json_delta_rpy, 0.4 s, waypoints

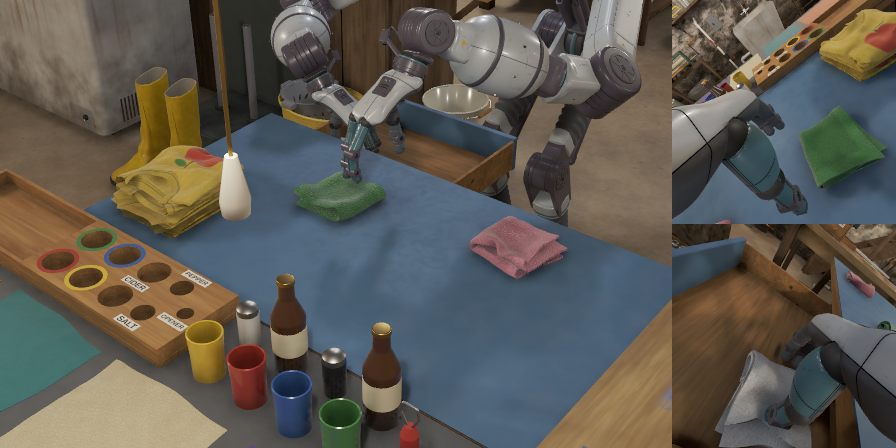R 744 -79 730, 0 1 -100, 2 100 1, 76, tips 21 9 153, 30 105 155, 5 105 155. L 984 178 918, 0 1 -100, -100 8 0, 110, tips 21 7 153, 30 -123 155, 6 -123 154. Base. Camera 2213 1158 1805, -63 -55 -55, -65 76 -3

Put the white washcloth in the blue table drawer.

{"right": {"position": {"x": 1.1, "y": -0.7, "z": 6.5}, "rotation": {"roll": 0.2, "pitch": 0.0, "yaw": 0.0}, "grip": 0.69, "thumb": {"thumb_x": -0.9, "thumb_y": -3.5, "thumb_z": 0.0}, "index": {"index_x": 0.0, "index_y": 2.5, "index_z": 0.0}, "middle": {"middle_x": 1.0, "middle_y": 1.6, "middle_z": 0.0}}, "left": {"position": {"x": 0.2, "y": -0.1, "z": -0.3}, "thumb": {"thumb_x": 0.7, "thumb_y": -0.6, "thumb_z": 0.7}, "index": {"index_x": 0.0, "index_y": 0.7, "index_z": 0.0}, "middle": {"middle_x": 0.0, "middle_y": 0.2, "middle_z": 0.0}}, "base": {"forward": 0.1, "left": 0.0, "turn_left": 0.0}}
